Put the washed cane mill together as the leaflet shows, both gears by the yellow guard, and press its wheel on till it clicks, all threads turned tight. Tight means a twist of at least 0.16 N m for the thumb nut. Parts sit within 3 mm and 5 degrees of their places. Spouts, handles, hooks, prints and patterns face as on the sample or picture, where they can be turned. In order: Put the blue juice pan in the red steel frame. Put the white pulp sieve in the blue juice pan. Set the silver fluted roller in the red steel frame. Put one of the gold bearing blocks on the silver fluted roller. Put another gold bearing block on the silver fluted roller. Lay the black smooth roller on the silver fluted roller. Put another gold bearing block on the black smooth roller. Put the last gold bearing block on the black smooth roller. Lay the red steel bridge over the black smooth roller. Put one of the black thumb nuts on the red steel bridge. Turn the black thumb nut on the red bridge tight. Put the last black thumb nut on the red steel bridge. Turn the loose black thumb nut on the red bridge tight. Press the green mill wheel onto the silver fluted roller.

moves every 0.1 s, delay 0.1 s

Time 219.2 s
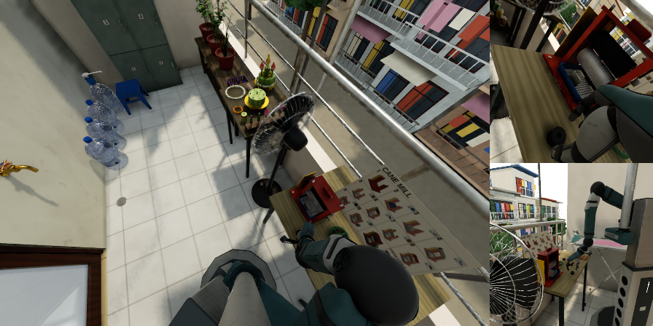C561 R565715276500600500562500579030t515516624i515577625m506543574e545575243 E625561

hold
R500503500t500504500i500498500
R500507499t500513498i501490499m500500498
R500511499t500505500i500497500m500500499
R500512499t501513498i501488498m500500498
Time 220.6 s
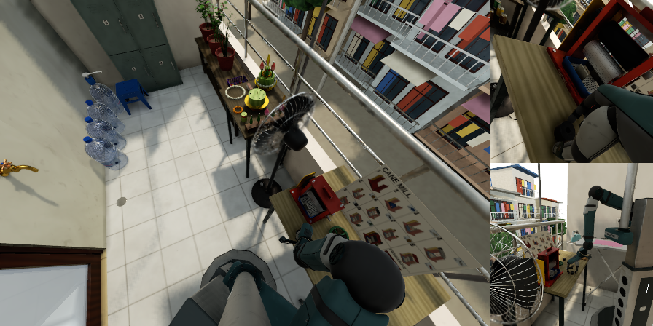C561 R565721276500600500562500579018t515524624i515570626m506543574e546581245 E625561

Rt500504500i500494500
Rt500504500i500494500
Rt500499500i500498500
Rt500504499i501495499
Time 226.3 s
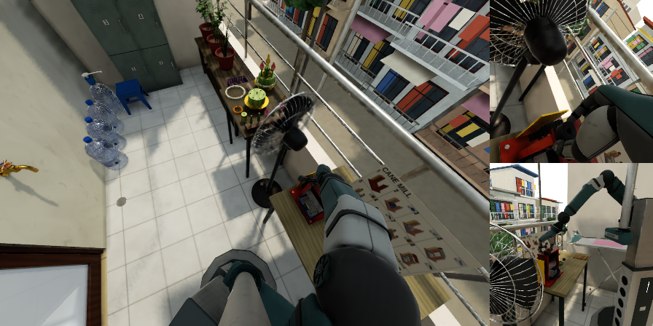C561 R575672326500600500550500587018t515523624i515570625m507543572e531560242 E625561

R490499495500499500500m499501502
R507500495500502500500
R518501491500504500500
R519501483500504500500
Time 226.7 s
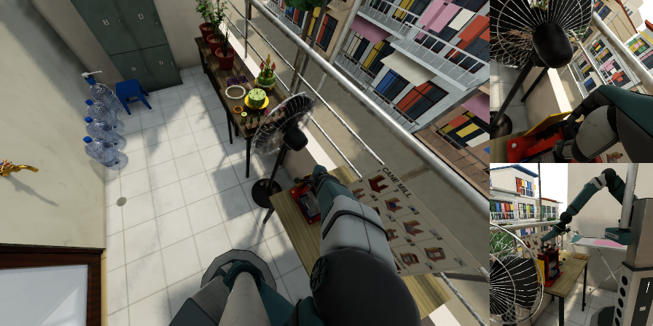C561 R574671324500600501550499587020t515523624i516573626m506544574e532559240 E625561

R517500488499503500500i500495499
R517500509i500494499
R509501521500500500500i500498500
R492501514500498500500
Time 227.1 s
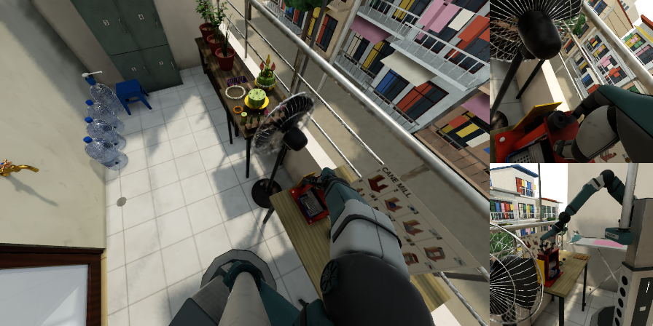C561 R581672325500600500552500585018t515523624i515570625m506544574e534562242 E625561

R481499509500497500500
R480499516500496500500
R483500511500497500500t505504500
R483500491t504507500
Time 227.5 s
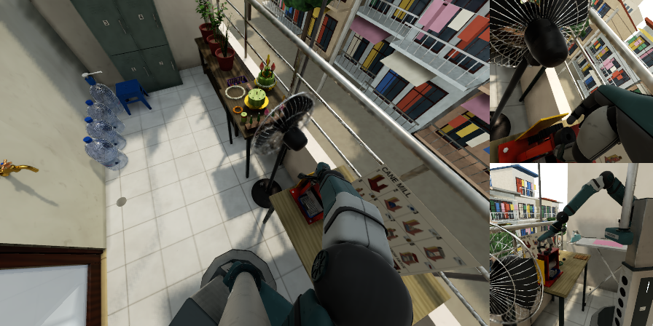C561 R575672330500600500548500588024t514519625i515570626m506544574e531563244 E625561

R491499479
R508498484501502500500t500501500
R519500489500504500500t499499500
R521502484500505500500
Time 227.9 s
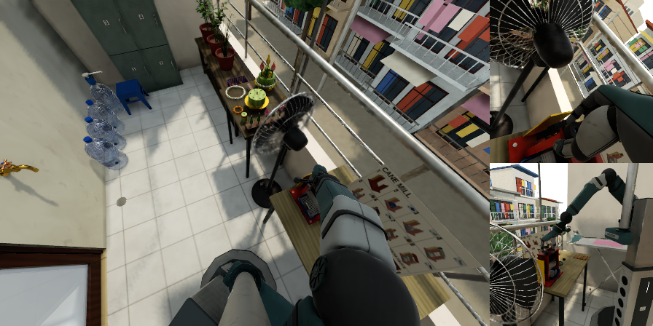C561 R574671325500600501549499587019t516524625i516573626m506544574e532559241 E625561

R518501488i499496499
R516500508i499495499
R508500521i500498500
R492502515499498500500
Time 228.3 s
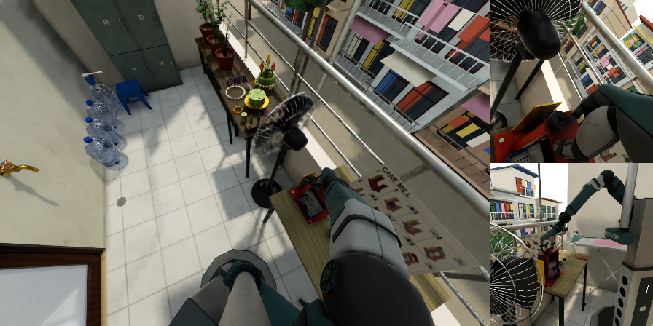C561 R581672325500600501553499585019t515523625i515570625m506544574e534562242 E625561

R482500509500496500500i500501500
R480499516500496500500
R483500511500497500500t505505499
R483500491
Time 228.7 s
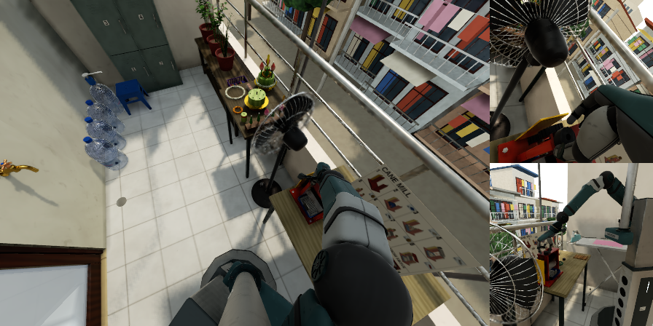C561 R574672331500600500548500588023t514519625i515571625m506544574e531563244 E625561

R492499478i500499500
R508499484501502500500t499500500
R519501490500504500500
R520502483499505501500
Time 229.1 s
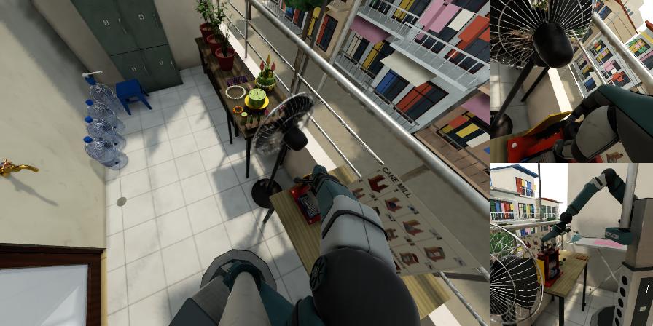C561 R574672325501600501549499587020t516524624i516573626m506544574e532560241 E625561

R517501487
R517500508500502500500i499495499
R509500521500500500500
R492501515500497500500i500499500
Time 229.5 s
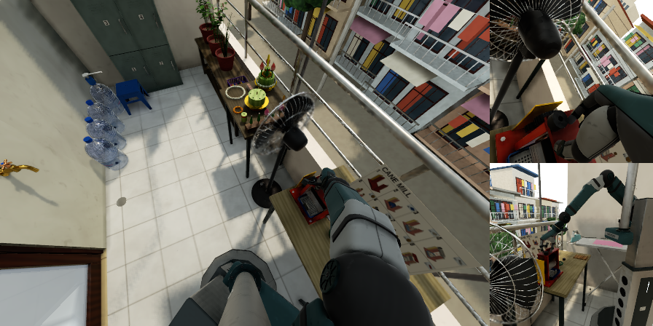C561 R581672325500600500553500585019t515523624i515570625m506544574e534562242 E625561

R481500509500496500500
R480499515501496500500t504502500i500501500
R483500511500497500500t506504500
R483500492500498500500t505507500
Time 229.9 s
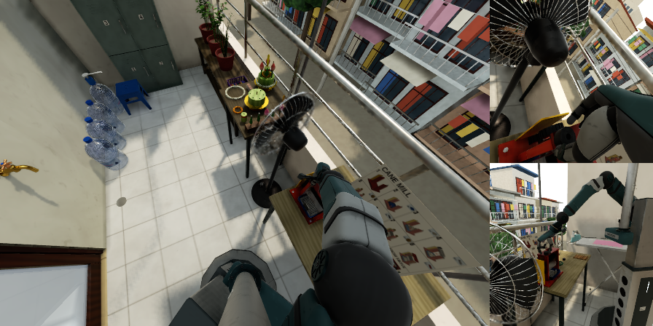C561 R574672330500600500548500588024t513519625i515571625m506544574e531563244 E625561

R492499479500500500500t502504500
R508498484501503500500t499500500
R519500489500504500500
R520502484499504500500i500497500
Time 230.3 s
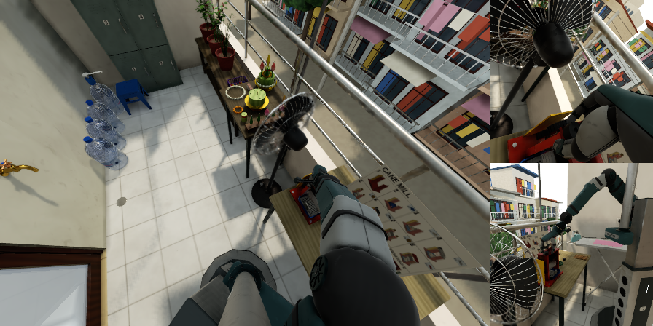C561 R574672325500600501550499587020t516524624i515574625m506544574e532560241 E625561

R517501488500504500500
R517500508500502500500i500495500
R509500521500499500500
R492501515500497500500i500499500
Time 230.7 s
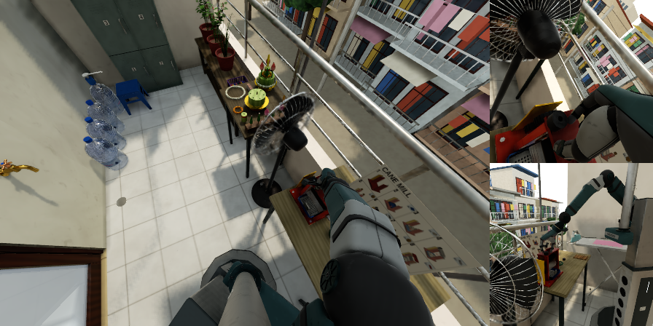C561 R581672325500600500553500585019t515523624i516570626m506544574e534563242 E625561

R481500509500496500500
R480499516500496500500t504502500
R483500512500497500500t505504500i499500500
R483500491t504506500
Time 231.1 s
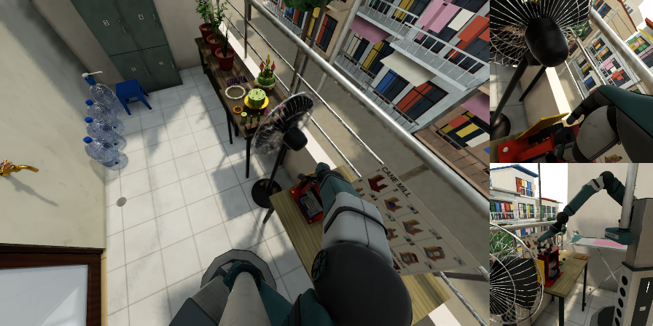C561 R575672330500600500548500588023t514519625i516570626m506544574e531563244 E625561

R491500478501501500500t502504500
R508498484501503500500t500501500
R519500489500504500500t499499500
R521502483499504500500
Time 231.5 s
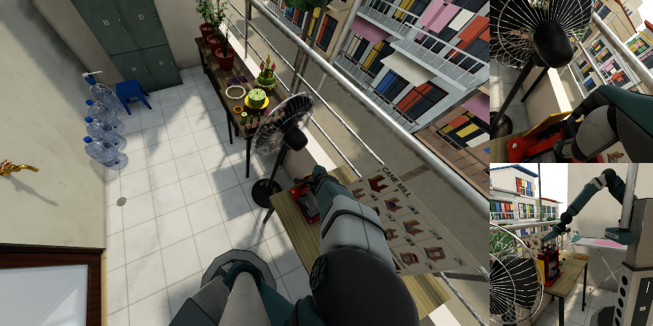C561 R574672325500600501550499587020t516524625i515574626m506544574e532560241 E625561

R514500480499503500500i500495499
R505500488
R501500498500501500500i500496499
Ri500499500
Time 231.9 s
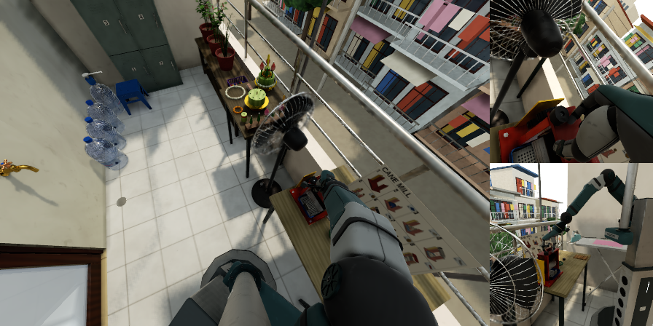C561 R578672319500600500553500585019t516523625i515570625m506544574e533558239 E625561

Ri500501500
Ri500501500
hold
R500499500
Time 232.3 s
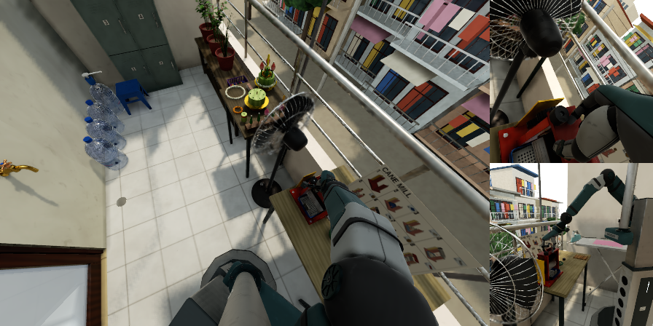C561 R578672319500600500553500585019t516523625i515570625m506544574e533558239 E625561

R500499499
hold
hold
hold
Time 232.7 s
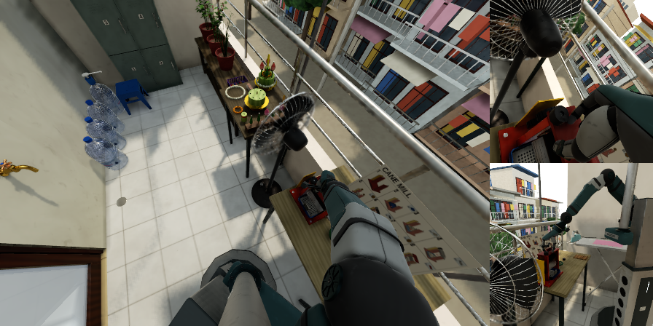C561 R578672319500600500553500585019t516523625i515570625m506544574e533558239 E625561

R508500513
R513501525500499500500
R500502521500498500500
R484500511500497500500
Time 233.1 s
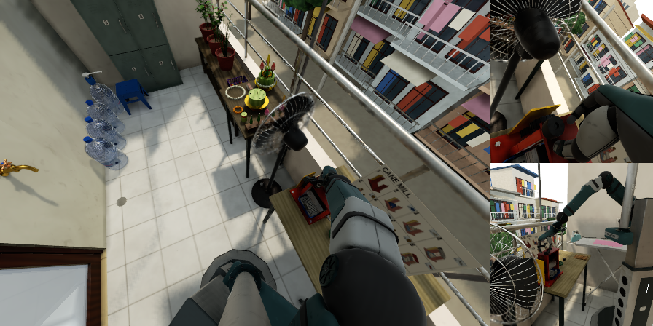C561 R580673326500600500552500585019t514523625i515571625m506544574e533563241 E625561

R479498512500496500500
R482499516501496500500
R483500502t504506499
R485500482t503506499
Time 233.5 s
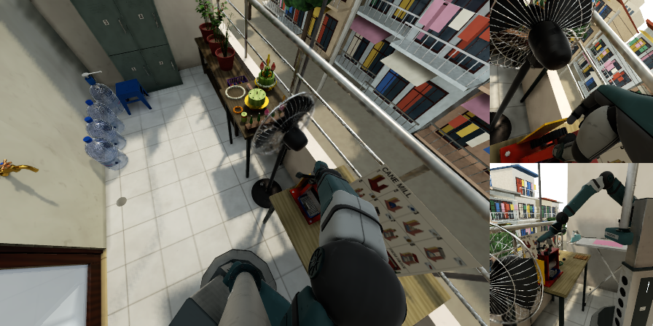C561 R573673329500600500548500588021t515522625i515571625m506544574e530562243 E625561

R499498479500501500500t501502499
R516499488500503500500
R521502488499504500500t499499500
R520501482500505500500i498498500
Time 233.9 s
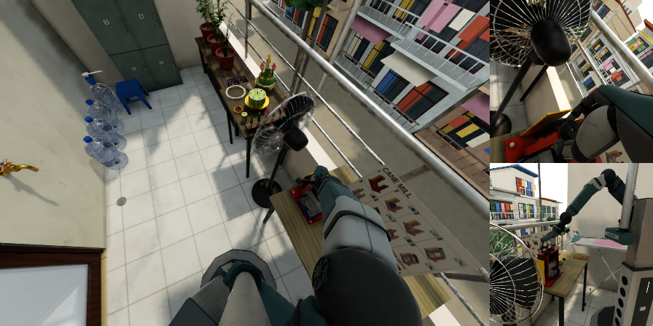C561 R576672323501600500550500586020t516524624i516574626m506544574e532559239 E625561

R519501495i498496500
R517501515i499493499
R501501519499498500500i500498500
R485501511499497500500
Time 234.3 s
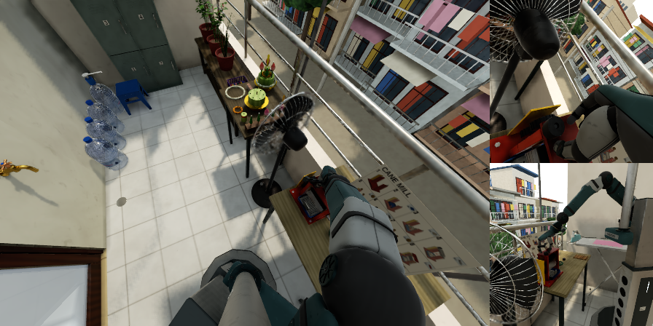C561 R580673326500600500552500586019t514523624i515570625m506544574e533563241 E625561

R480498511500496500500
R481499516500496500500t507500501
R487500507t513501502
R492499492t518507502
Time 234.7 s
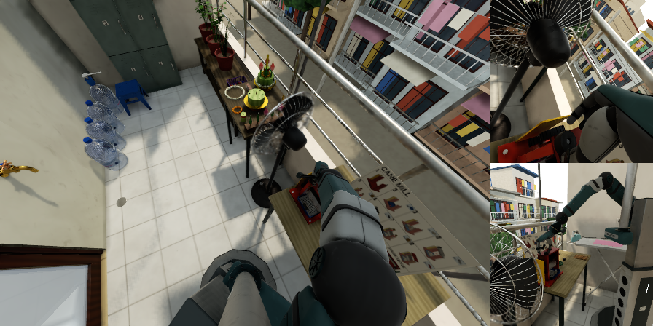C561 R574673330500600499547500588025t498517623i515570626m506544574e530563244 E625561

R499499487500500499500t522509502
R507499490499498497500t516506500
R508501494497492494500t502501500
R503501497496486490500t496499500
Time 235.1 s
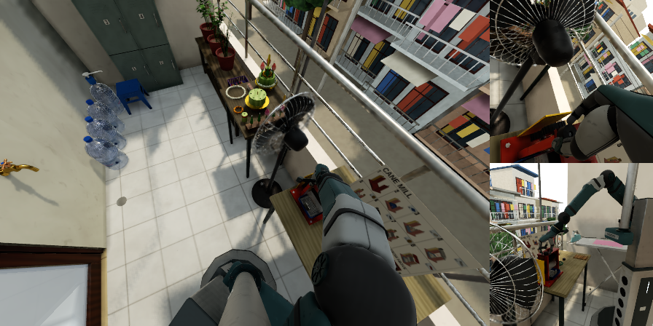C561 R576673326506600498542500591017t521525625i515570626m506544574e531561242 E625561

R498500499496482487500t495498500
R497499499496480485500
R497500499496479484500
R497501499497479482500
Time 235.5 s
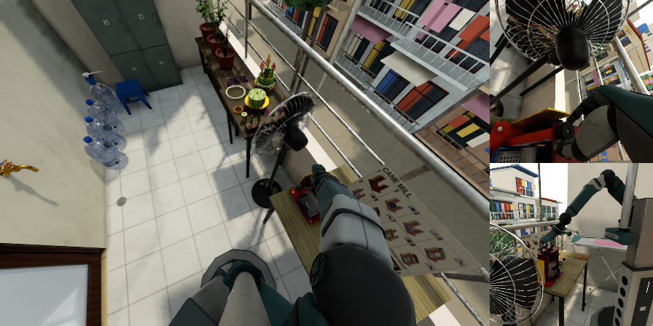C561 R576673325528596496514500599019t516523625i515570626m506544574e530560242 E625561

R496501499499480481500
R496501498500482481500
R497502498501484482500
R497502498502487484500
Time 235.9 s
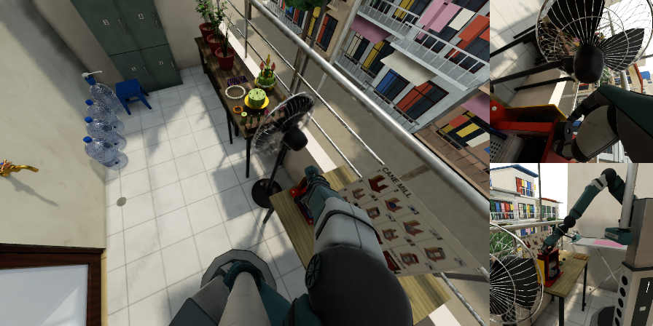C561 R576673325553584508486500599019t516523625i515570626m506544574e529559242 E625561

R498502498502491488500
R499501499501495493500
R500500500501498497500
hold
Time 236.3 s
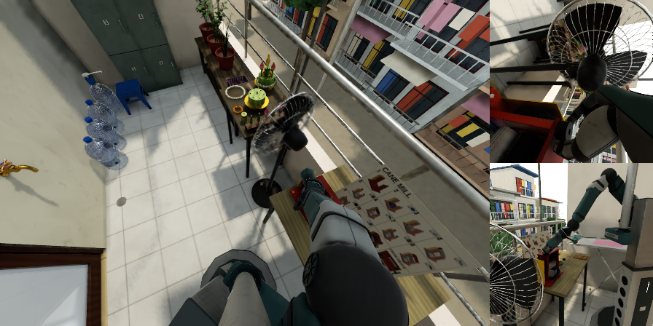C561 R575673325563577515477500597019t516523625i515570626m506544574e528560242 E625561

R500500499500500500500
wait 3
R499500500
R499501501
hold
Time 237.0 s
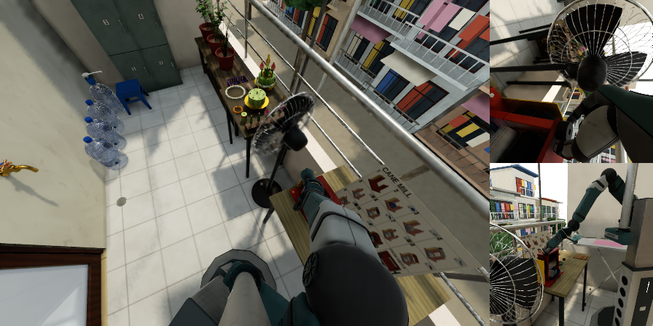C561 R575673325562577515476500597019t516523625i515570626m506544574e528560243 E625561

R500500500
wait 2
Rt499506500i500494500
hold
Rt500506500i500494500
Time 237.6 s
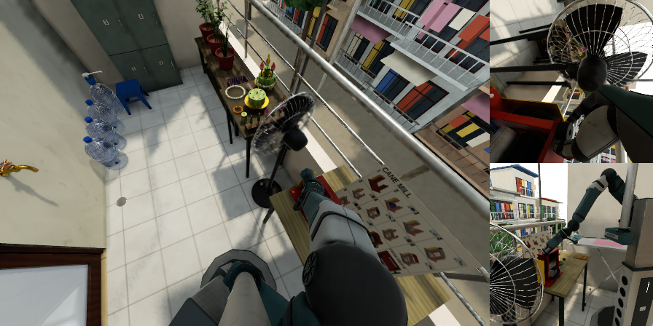C561 R575673325562577515476500597015t515526625i515568626m506544574e528560243 E625561

Rt501508498i501492498
Rt502522493i503478492m500500497
Rt504534485i506466484
R500499500500501501500t504537483i507463482m501500497
R500499500499502503500t503537483i507463482m500500497
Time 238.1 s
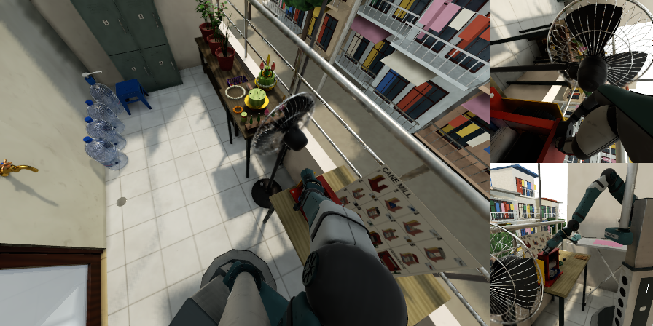C561 R575673325562577515477500597011t516529624i515566625m506544571e528560243 E625561

R500499501499505507500m500500497
R501498501499508511500m500500497
R501498501498511514500m500500497
R502498502498513516500
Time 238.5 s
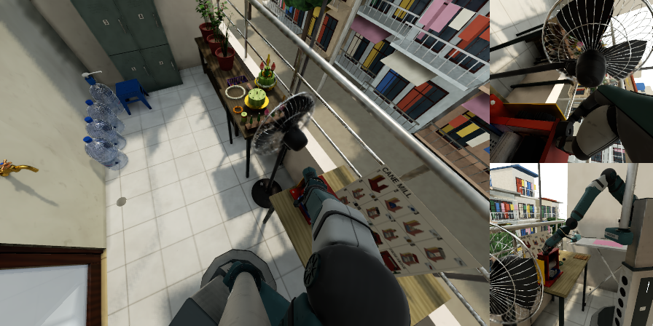C561 R576673325551586506489499599011t514529624i516565625m506544568e529560242 E625561

R503498501499515516500t505537483m500500497
R503498501500516515500
R503498500501516514500m500500497
R504498500502516514500t510538483m500501498
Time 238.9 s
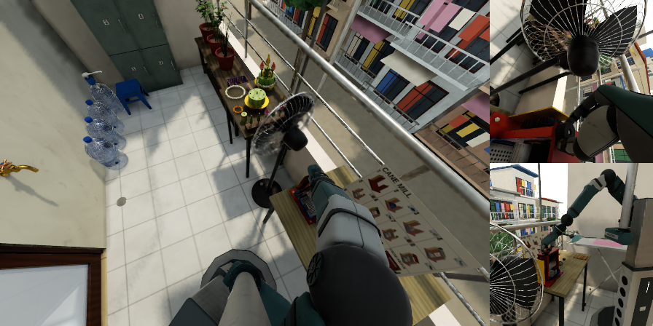C561 R575673326530595497512499599011t510529624i516564625m506544564e530560242 E625561

R504498499502517513500
R504498498503518513500
R505498498504518513500t514539482i505467483
R505498497504518512500
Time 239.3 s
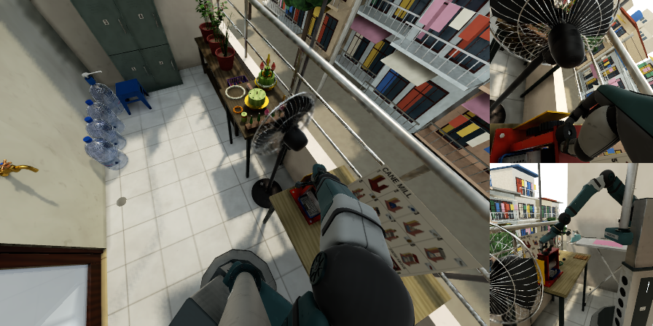C561 R575673326510599497537499593010t505529624i517562625m506545563e531561242 E625561

R505498496505518511500t519538483i505467484
R505499496506518511500
R505499495506518511500t521538482
R504499495507517510500
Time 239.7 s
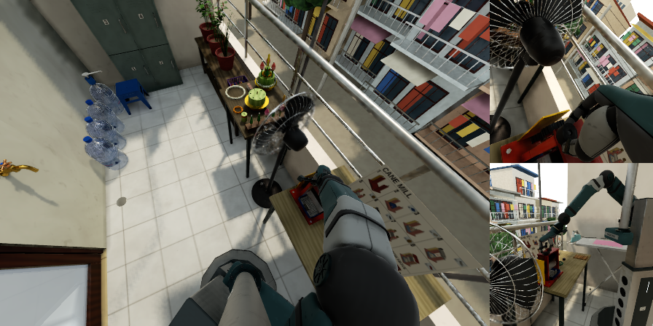C561 R576673326494600506559499580009t504530623i517562625m506545563e532561241 E625561

R504499495506514508500t523538482
R504499495504510506500
R504500496502506504500t525538482
hold
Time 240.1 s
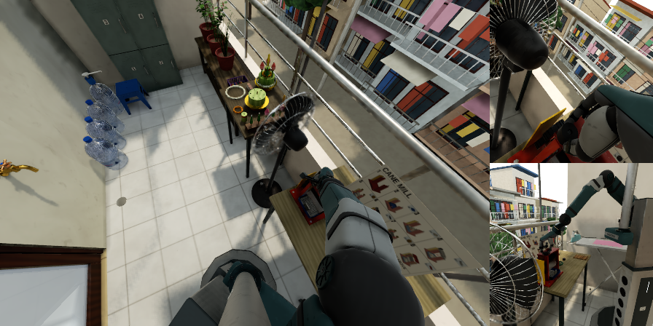C561 R576673326487598514570500571008t503531623i517563625m506545563e533561241 E625561

Rt527538481
hold
hold
Rt515521494i501482493
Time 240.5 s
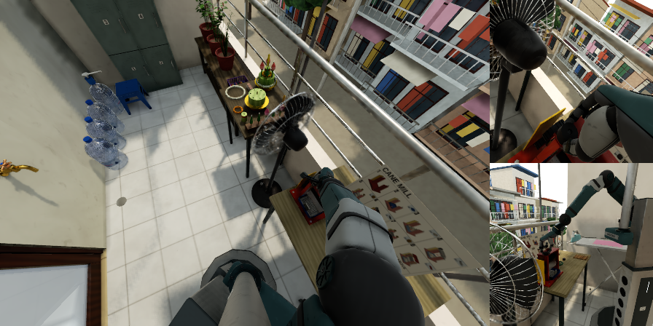C561 R576673326487598514571500571009t504531623i517563625m506545563e533561241 E625561

Rt499500500i500499500
Rt500498500i500502500
R503500496t501496500i500504500
Rt505489500i499511500m500499503
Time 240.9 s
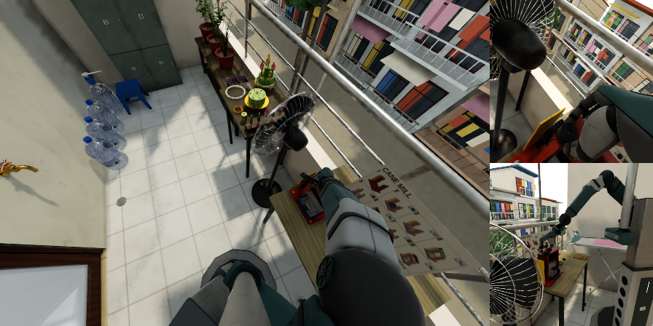C561 R576673326486598514571500570013t502528623i518565625m506545563e533561241 E625561

Rt509486501i498517500m500499506
Rt509490501i498514499m500498507
R499500500t507496501i499503500m500500506
Rt504500501i499497500m500500505
